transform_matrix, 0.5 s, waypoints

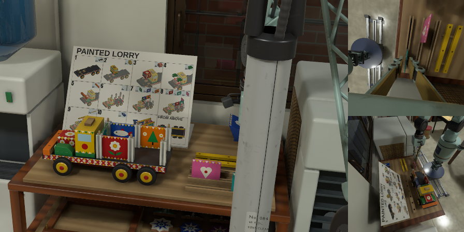R 600 195 85, 0 0 -100, 100 0 0, 20. Camera -606 243 756, 91 12 -40, 15 -99 4
matrix: 0.001 1.000 -0.002 0.600 1.000 -0.001 0.003 0.195 0.003 -0.002 -1.000 0.085; gripper: 0.020

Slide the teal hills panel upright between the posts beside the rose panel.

matrix: -0.006 1.000 0.004 0.600 1.000 0.006 -0.002 0.195 -0.002 0.004 -1.000 0.085; gripper: 0.001
